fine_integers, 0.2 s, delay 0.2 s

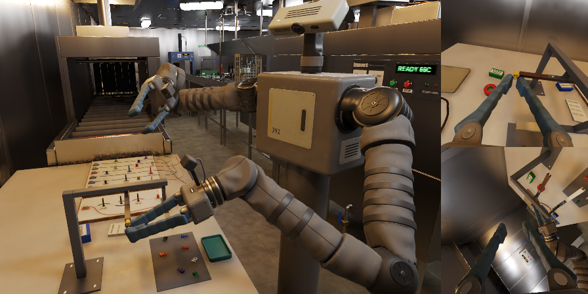R 519 -112 351, 65 67 -35, -53 7 -85, 39. L 621 74 167, 90 -28 -34, -30 -95 -2, 9. Camera 771 606 501, -54 -79 -29, -82 57 -1
51904,-11166,35140,-15940,11024,-2224,3860,62104,7426,16709,24147,-3901,16994,887

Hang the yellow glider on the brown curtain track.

51893,-11167,35139,-15940,11024,-2224,3860,62010,7108,16714,24143,-3900,16991,807
